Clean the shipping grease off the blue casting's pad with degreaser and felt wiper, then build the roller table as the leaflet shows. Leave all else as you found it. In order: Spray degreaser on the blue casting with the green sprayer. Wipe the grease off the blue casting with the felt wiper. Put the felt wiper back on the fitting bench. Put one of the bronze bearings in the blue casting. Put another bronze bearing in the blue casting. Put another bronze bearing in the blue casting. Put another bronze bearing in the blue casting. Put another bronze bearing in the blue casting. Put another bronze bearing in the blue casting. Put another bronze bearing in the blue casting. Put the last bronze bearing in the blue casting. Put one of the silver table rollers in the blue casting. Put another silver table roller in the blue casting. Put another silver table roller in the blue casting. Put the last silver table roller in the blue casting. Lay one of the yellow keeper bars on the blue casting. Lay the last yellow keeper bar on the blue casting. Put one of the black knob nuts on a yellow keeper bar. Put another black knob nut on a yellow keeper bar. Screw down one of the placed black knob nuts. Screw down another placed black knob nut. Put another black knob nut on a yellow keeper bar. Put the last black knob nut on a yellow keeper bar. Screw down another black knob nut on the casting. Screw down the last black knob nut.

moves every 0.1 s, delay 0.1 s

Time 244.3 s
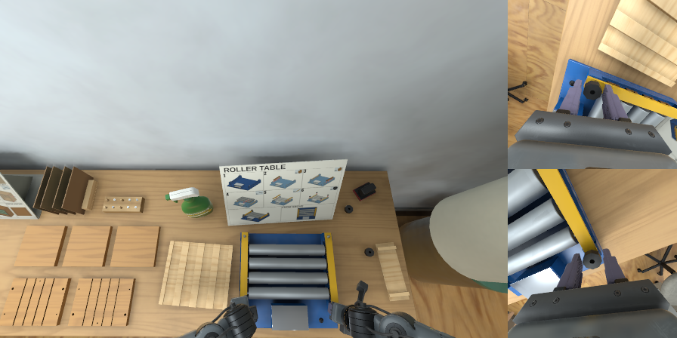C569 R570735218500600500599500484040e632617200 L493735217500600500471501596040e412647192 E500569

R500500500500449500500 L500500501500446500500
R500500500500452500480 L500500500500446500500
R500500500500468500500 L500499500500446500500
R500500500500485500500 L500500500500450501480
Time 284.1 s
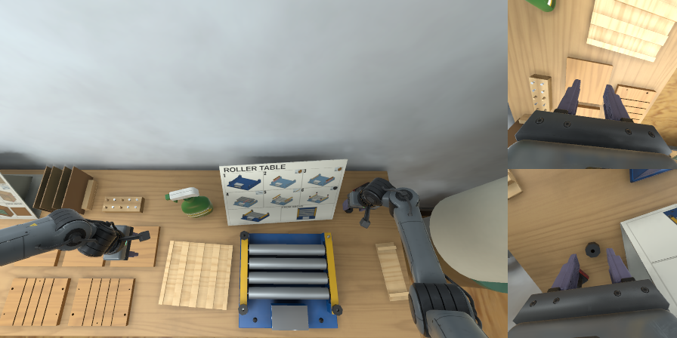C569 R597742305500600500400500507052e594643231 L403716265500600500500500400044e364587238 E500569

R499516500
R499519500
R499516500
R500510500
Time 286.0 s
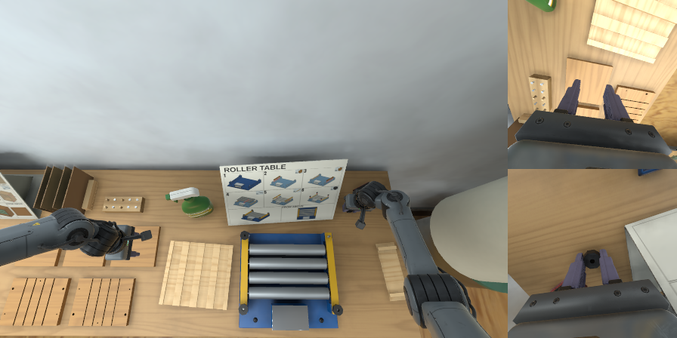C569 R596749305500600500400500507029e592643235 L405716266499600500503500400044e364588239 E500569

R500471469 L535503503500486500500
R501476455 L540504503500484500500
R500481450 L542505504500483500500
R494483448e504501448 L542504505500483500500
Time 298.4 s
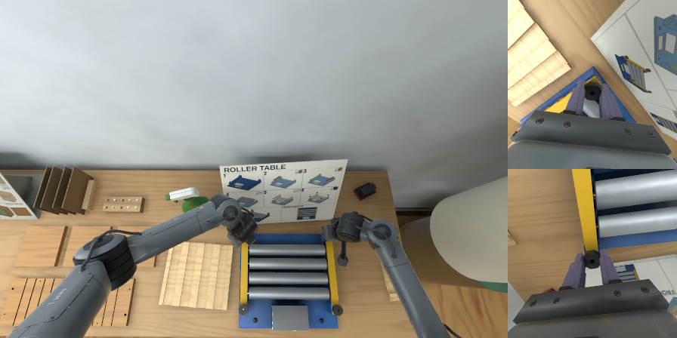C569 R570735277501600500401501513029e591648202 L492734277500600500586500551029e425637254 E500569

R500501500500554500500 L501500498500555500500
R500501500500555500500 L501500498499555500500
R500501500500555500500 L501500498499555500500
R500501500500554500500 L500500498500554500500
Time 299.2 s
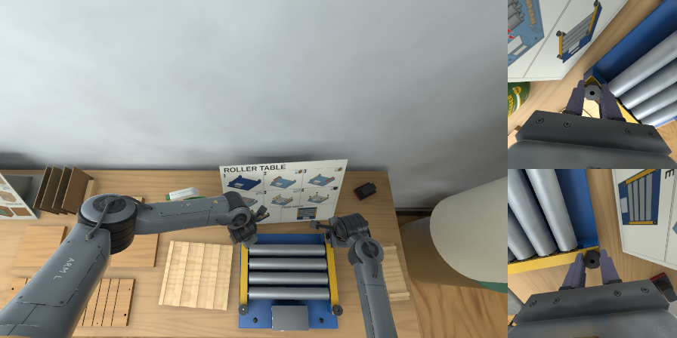C569 R570735277500600499513501599029e568651192 L492735277500600500551500414029e430624269 E500569

R500501500500554500500 L499500499500554501500
R500501500500555500500e483500502 L499500499500554500500
R500501500500555500500 L499500500500554500500
R500501500500554500500 L499500500500555501500
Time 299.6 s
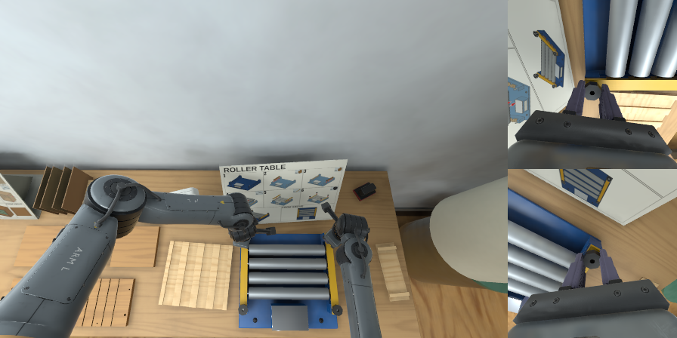C569 R570735277499600499587501549029e557651192 L492735276500600500462500408029e437614277 E500569

R500501500500554500500 L499500500501555500500
R500501500500551500511 L499500501501551500511
R500501500500535500500e489499507 L499500501500534500500
R500501500500517500500 L499500501500516500500
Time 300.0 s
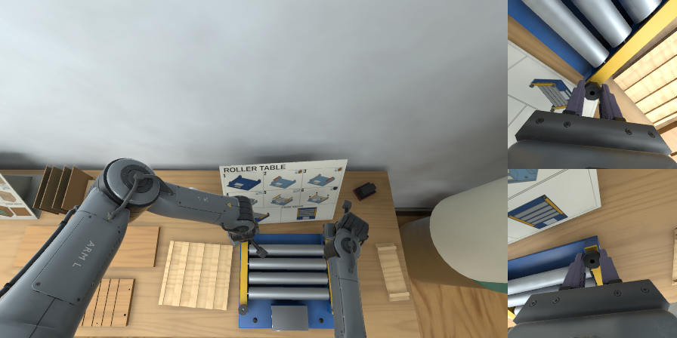C569 R570735277499600500598501481029e550651195 L492735276501600500411500455029e444607281 E500569

L500500501501506500500
R500501500500501499500
hold
R500499502
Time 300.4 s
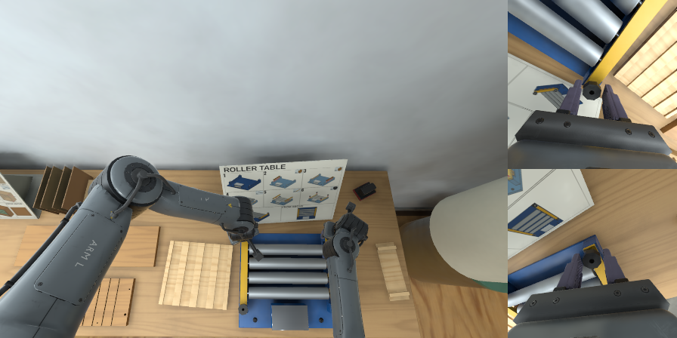C569 R570735276500600500597500475040e550651195 L492735276501600500408501460040e445607282 E500569

hold
L500500500
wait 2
R500500500500478500500 L500500500500477500500
R500500500500457500500 L500500500500454500500
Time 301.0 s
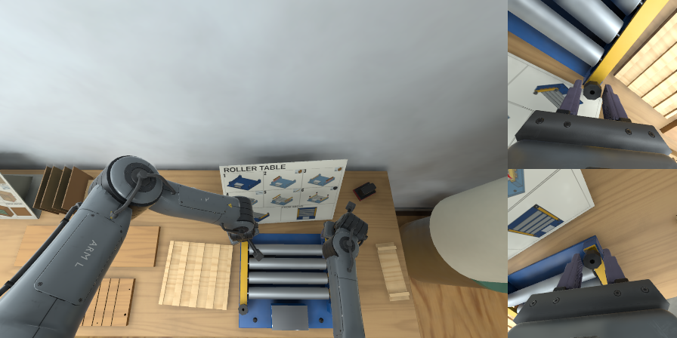C569 R569735277500600500598500480040e551651194 L492735276501600500411501455040e443608281 E500569

R500500499500450500500 L500501499500446500500
R500500500500449501500 L500500500500446500500
R500500501500450501500 L500500500500446500500
R500500500500450500500 L500500500500446500500
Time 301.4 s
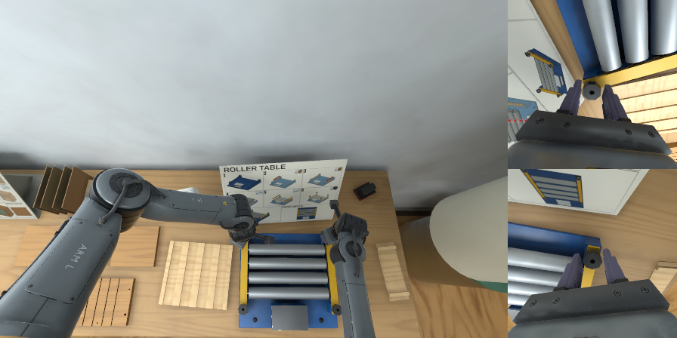C569 R570735277500600500589500545040e557651192 L492735276500600500462500408040e437614277 E500569

R500500499500450500500e521500497 L500501500500446500500
R501500500500450500500 L500501500500446500500
R500500500500450501500 L501500500500446500500
R499500500500450501500 L500500500500446500500
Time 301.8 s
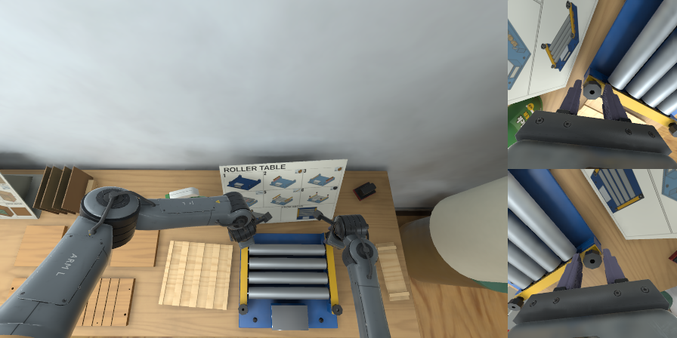C569 R570735277501600500532500595040e566651191 L492735276500600500542500409040e431622271 E500569

R500500500500450500500 L500500500500446500500
R501500501500450500500e523499508 L500500500500446500500
R500500501500450501500 L500500500500446500500
R500500500500450501500 L500500500500446500500
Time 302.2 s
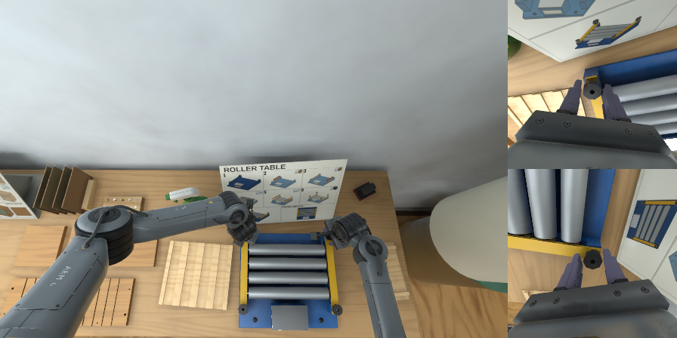C569 R570735277501600500448500585040e577651194 L492735276500600500598500480040e426632261 E500569

R499500500500450500500e529496514 L500501500500446501500
R500500500500450500500 L501501500500446501500
R501500501499450500500 L502500500500447500500
R500500500499450500500 L500500500500446500500
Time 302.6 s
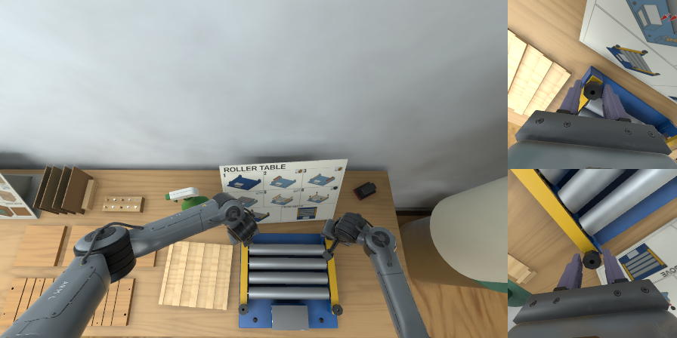C569 R570735277501600501406500533040e587649199 L492735276500600499586501550040e426637254 E500569

R500500500500451500500 L499500500501446500500
R500500500500450500500 L501500500501446500500
R500500500500450501500 L501500499500446500500
R500500501500450501500 L500500500500446500500
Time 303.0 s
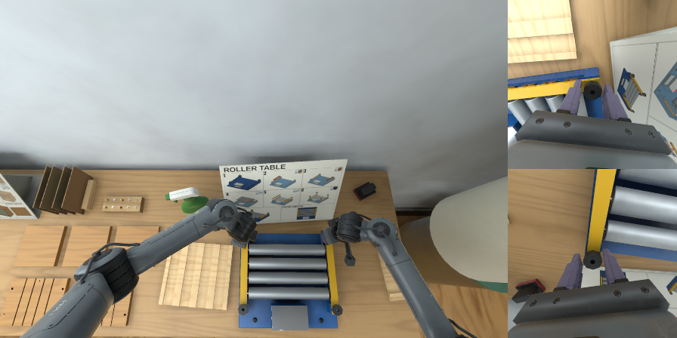C569 R570735277501600501409501458040e600644207 L492735276500600500521500598040e425643243 E500569

R500500500499450500500 L500500500500447500500
R499500500500450500500 L500500500500447500500
R500500500500450500500 L501500500500446500500
R501500499500450500500 L501500500500446500500
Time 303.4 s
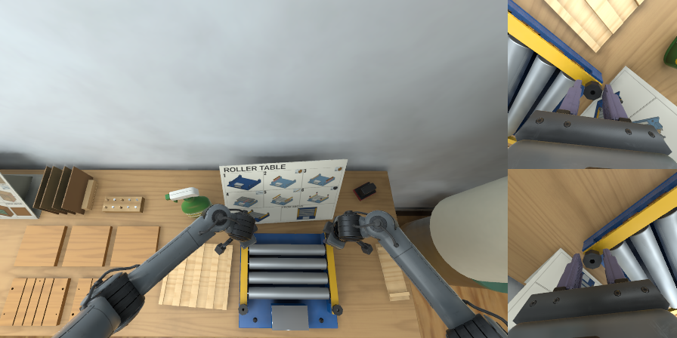C569 R570735277500600501474501404040e611637218 L492734276501600500434501575040e430650227 E500569

R499500500500450500500 L500500500500447501500
R500500501500452500480 L499500500501446501500
R500500501500467500500 L500500500501446500500
R500500500500485500500 L500500500501450500480e506502484
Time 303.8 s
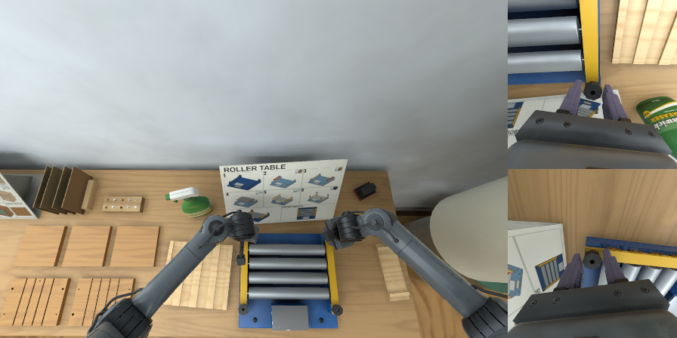C569 R570735277500600501539500408040e615633224 L492735276500600500401500512040e433652218 E500569

R499500500500495501500 L500500500500467500500
L500499501500485500500
R500499500500500500500 L500500500501495500500
L500500500501499500500
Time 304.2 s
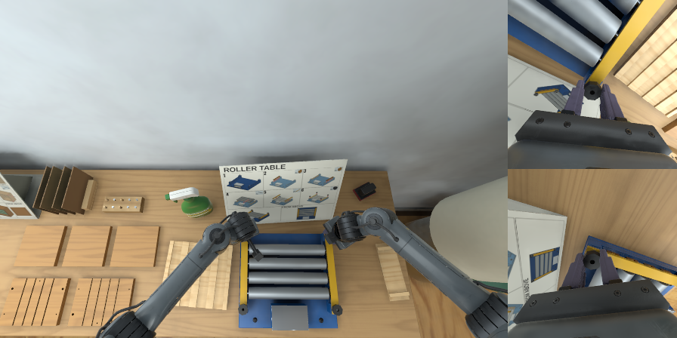C569 R570735277500600500551501414029e616632225 L492735276500600500409500460029e435653212 E500569

L500500500500500500500
hold
hold
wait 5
R500498500500523500500 L500500500500523500500
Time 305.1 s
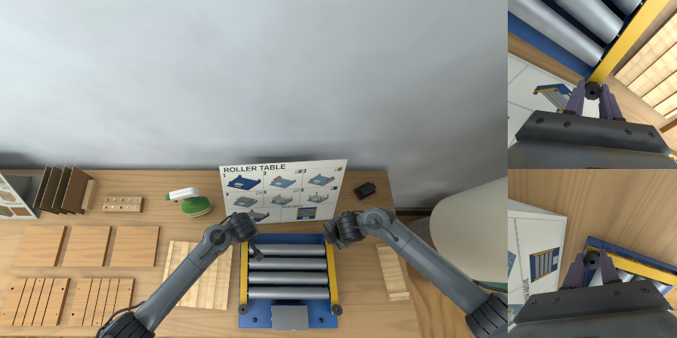C569 R570735277500600500551501414029e616632225 L492735276500600500409500459029e435653212 E500569

R500499500500546500500 L501500500500546500500
R500499500500553500500 L501500500500554500500
R500499500500553500500 L501500500500555500500
R500499500500554500500 L501500500500555500500e490493530
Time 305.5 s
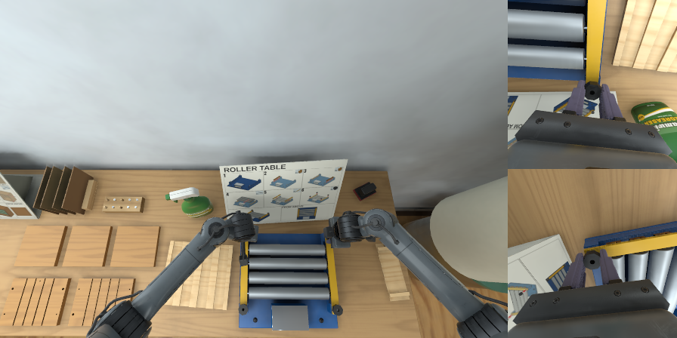C569 R570735277500600500479501402029e612637218 L492735276500600500406500533029e431651220 E500569

R500499500500554500500 L501500500500555500500
R500499501500554500500 L501500500500555500500
R500499501500554500500 L501500500500555500500
R500499501500553500500e472515477 L501500500500554500500
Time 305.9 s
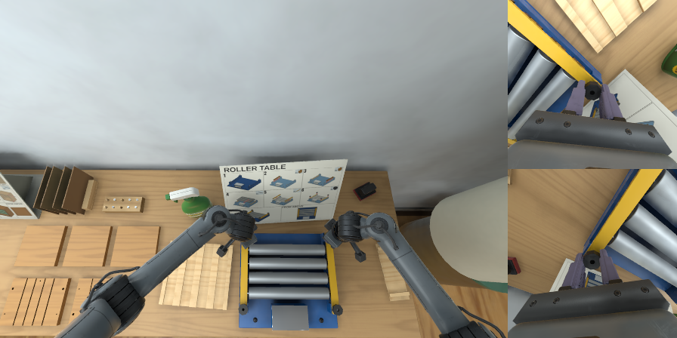C569 R570735277500600500420500441029e606641212 L492735276500600500452500588029e428649231 E500569

R500499501500553500500 L501500500500554500500
R500499501500554500500 L501500499500554500500
R500499501500554500500 L501500499500554500500
R500499501500554500500 L501500499500554500500
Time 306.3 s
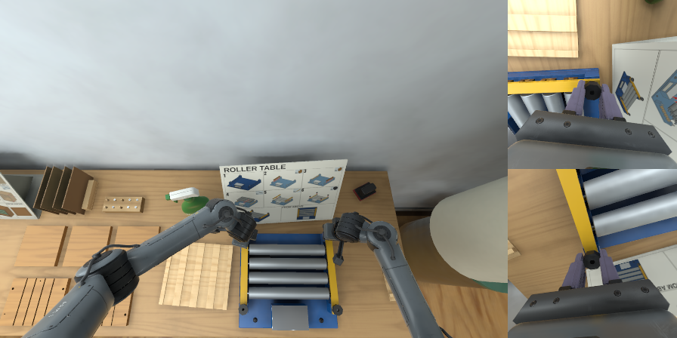C569 R570735277500600500404500528029e589649200 L492735276500600500542500591029e425641247 E500569

R500499501500554500500 L501500499500555500500
R500499501500553500500 L501500499500554500500
R500499500500553500500 L501500499500554500500
R500499500500554500500 L501500499500554500500
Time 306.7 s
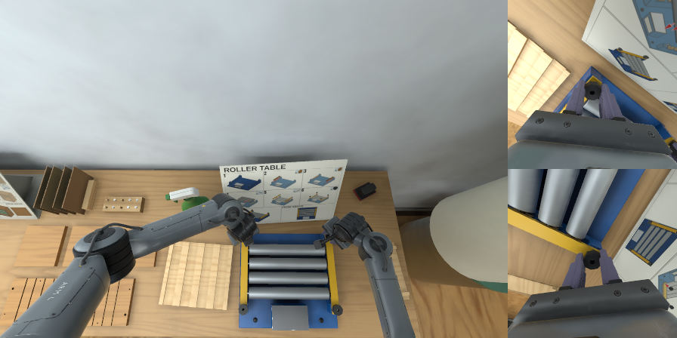C569 R570735277500600500446500584029e578651195 L492735277500600500592500540029e425636255 E500569

R500499500500554500500 L501500499500554500500
R500499500500553500500e480501496 L500500499500554500500
R500499500500553500500 L500500499500554500500
R500499500500553500500 L500500499500554500500
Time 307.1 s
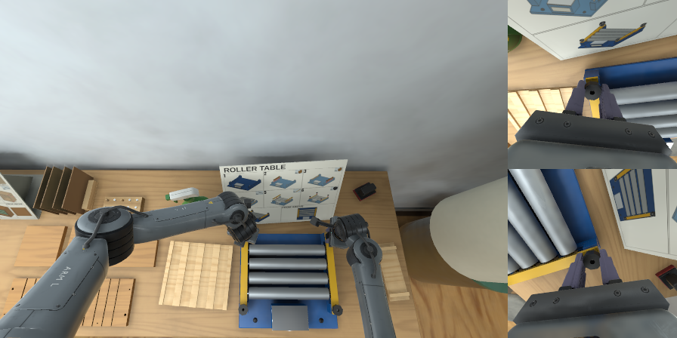C569 R570735277500600500535500594029e565652191 L492735276500600500586500450029e428627266 E500569

R500499500500553500500 L500500499500555500500
R500499500500553500500 L500500499500555500500
R500499500500554500500e483500504 L500500499500554500500
R500499500500554500500 L500500499500554500500
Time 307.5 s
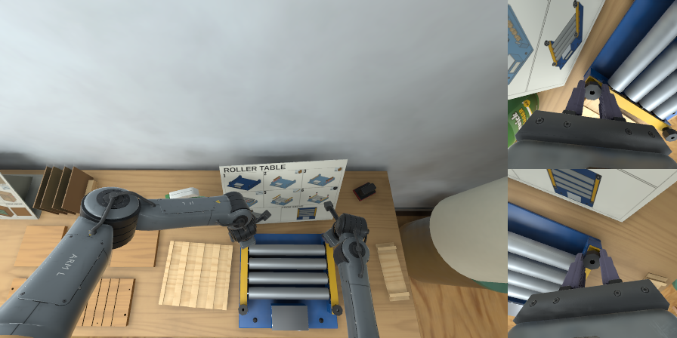C569 R570736277500600500593500538029e557652192 L492735276500600500521500402029e433620273 E500569

R500499500500550500511 L500500500500554500500
R500499500500533500500 L500500500500554500500
R500499500500516500500 L500500500501554500500
L500500500501555500500
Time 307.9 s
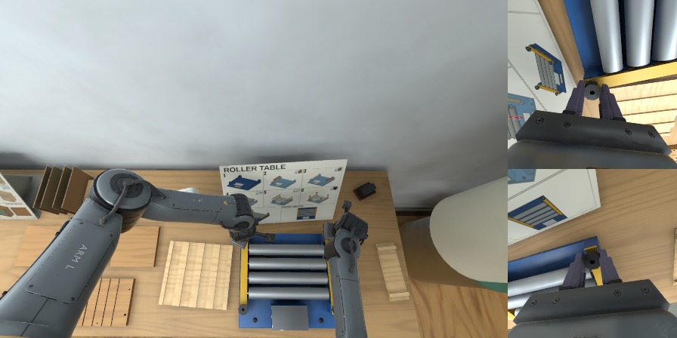C569 R570735277500600500599500487030e551651195 L492735276500600500450500413029e438614278 E500569

L500500500501551500511
L500500500500534500500
R499500500500500500500 L500500500500516500500
L500500500501506500500
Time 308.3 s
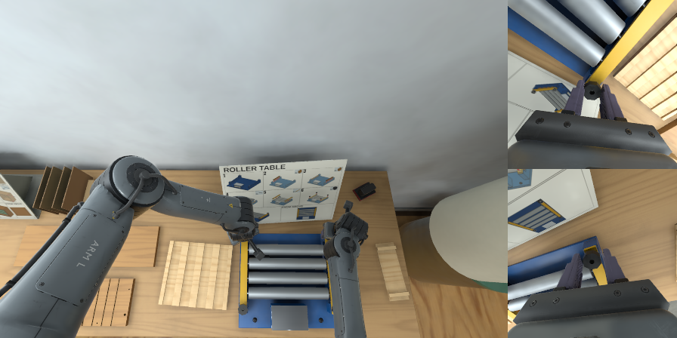C569 R569735277500600500599500485040e550651195 L492735276500600500408500460040e446606282 E500569

L502500500
hold
hold
hold
hold
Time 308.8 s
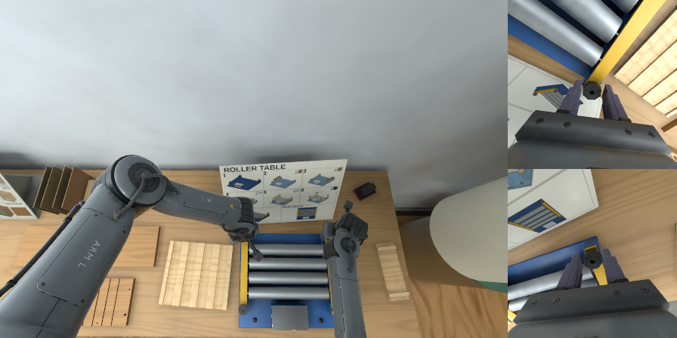C569 R570735277500600500599500485040e550651195 L492735276500600501408500461040e446606282 E500569

hold
hold
R500501500
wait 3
R500500500500478500500 L500500500500479500500
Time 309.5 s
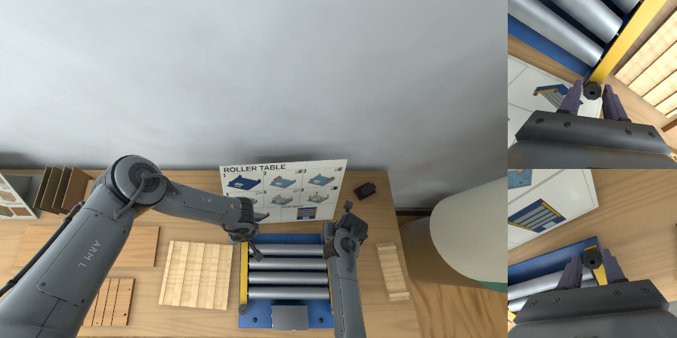C569 R570735277500600500599500485040e550651195 L492735276500600501408500461040e446606282 E500569

R500500500500457500500 L500500500500457500500
R501500499500450500500 L500500500500449500500
R500500500500449500500 L500500500500449500500
R500500500500449500500 L500500500500450500500
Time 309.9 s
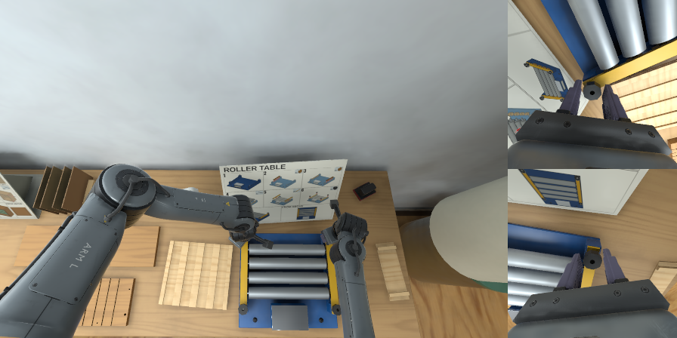C569 R570735277500600500589500545040e556651193 L492735276500600500447500415040e441611279 E500569

R500500500500450501500e519500497 L500500500500450500500
R500500500500450501500 L500500500500449500500
R501500500500450500500 L500500500500449500500
R500500500500450500500 L500500500500450500500
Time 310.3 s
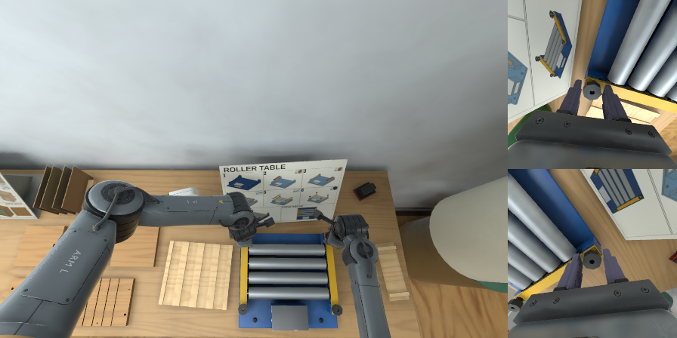C569 R570735277501600500523500597040e567651192 L492735276500600500531500405040e432621273 E500569

R500500500500450501500 L500501500501450500500
R500500500500450501500 L500501500501449500500
R500500500500450500500 L500500499500449500500
R500500500500450500500e527498511 L500500500500450500500
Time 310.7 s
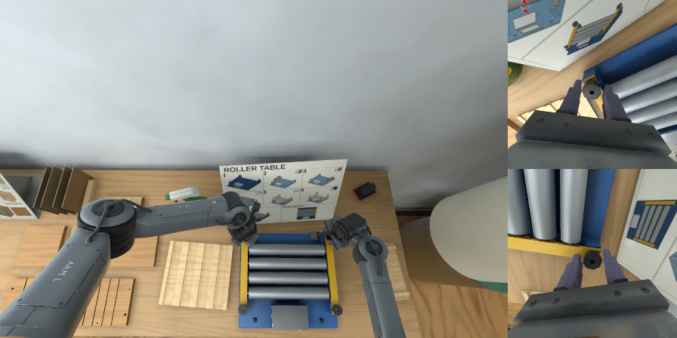C569 R570735277501600500456500590040e573651193 L492735276500600500584500446040e429626267 E500569

R500500501500450500500 L500500500500450500500
R501500500499450500500 L501500500500449500500
R500500500499450501500 L500500500500449500500
R500500500500450501500 L500500500500450500500
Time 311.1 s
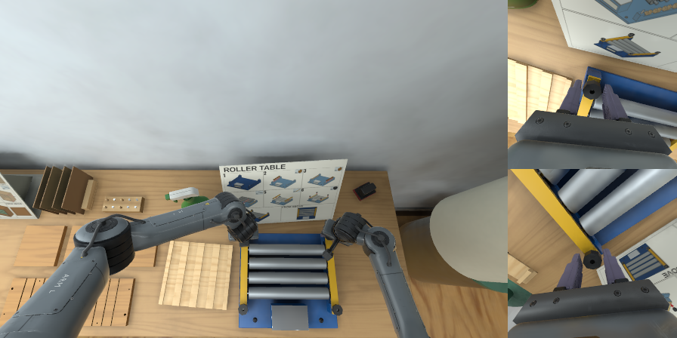C569 R570735277501600500406501533040e586649198 L492735276500600499598500521040e426633260 E500569

R500500501500450500500 L500500500500450500500
R500500500500450500500 L501500500500450500500
R500500500500450500500 L500500500500450501500
R500500500499450500500 L501500499500449500500
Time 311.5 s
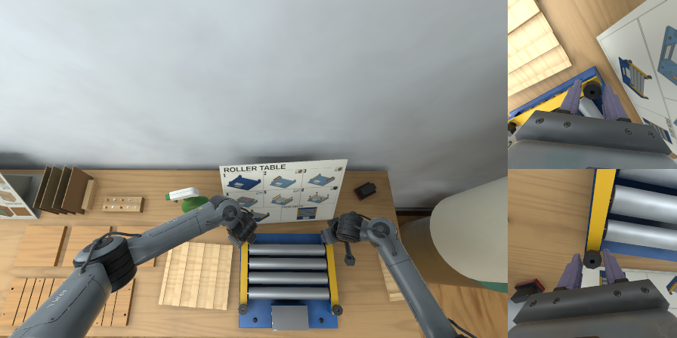C569 R570735277501600501409501458040e599645206 L492735276500600499556500583040e425639251 E500569

R500500500499450500500 L501501500500449500500
R499500500500450501500 L499500501500450500500
R500500500500450501500 L501500500500450500500
R500500500500450500500 L500500499500450500500
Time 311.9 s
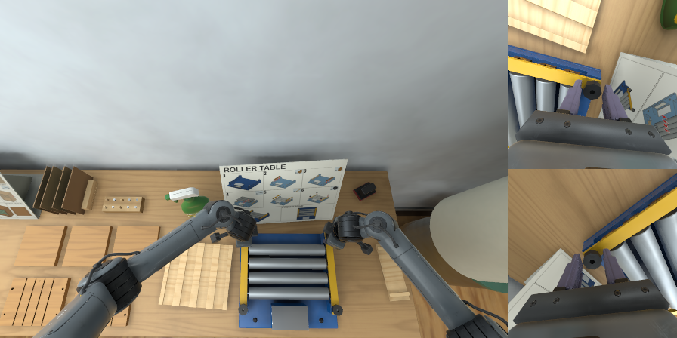C569 R570735277500600501474500404040e610638217 L492735276501600499472501596040e427646237 E500569

R500500500500450500500 L500500500501450501500
R500499500500450500500 L500500500501449501500
R500499500500453500480 L501500500500453500480
R500500500500467500500 L500500500500468500500
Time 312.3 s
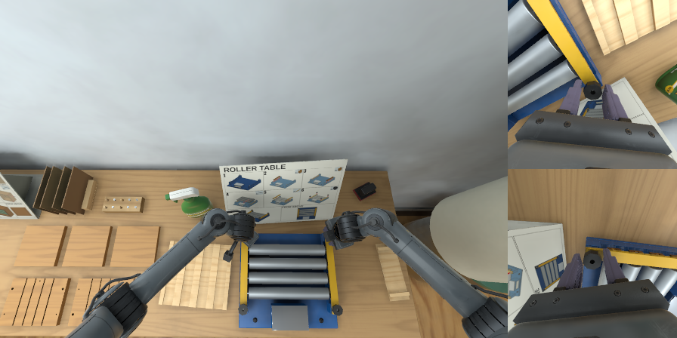C569 R570735277500600500547500412040e616632225 L492735276500600500414501550040e431651224 E500569

R500500500500484500500 L499500500500485500500
R500500500500495500500 L500500501501495500500
hold
R500500500 L501500500
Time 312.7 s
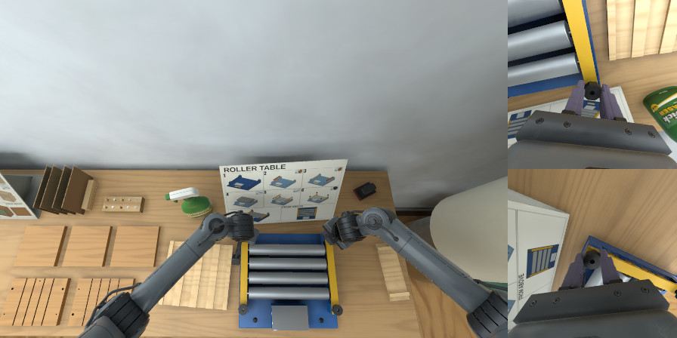C569 R570735277500600500559500419029e616631226 L492735276500600500407500538030e431651222 E500569

hold
hold
hold
R500500500500522500500 L501500500500523500500
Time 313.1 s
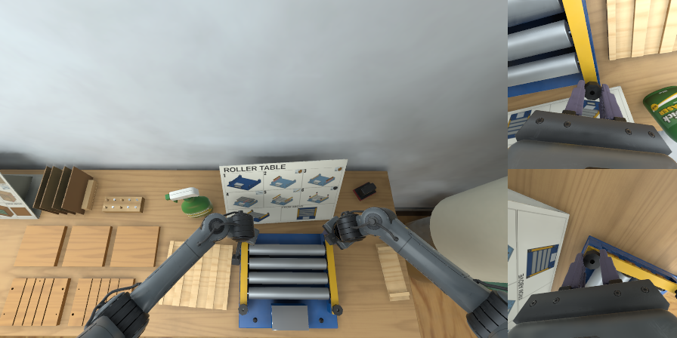C569 R570735277500600500559500419029e616631226 L492735276500600500407500538029e431651222 E500569

R500500500500545500500 L501500500500546500500
R500500500500552501500 L501500500500554500500
R500500500500552501500 L501500500500554500500
R500500500500553500500 L501500500500554500500
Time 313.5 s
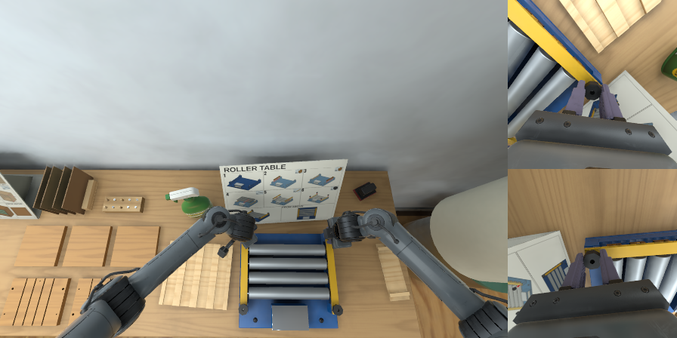C569 R570735277500600500490500400029e612636220 L492735276500600500458500591029e427648234 E500569

R500500500500553500500 L501500499499554500500
R500500500500552500500 L501500499499554500500
R500500500500553500500e477515478 L501500499500554500500
R500500500500553500500 L501500499500554500500
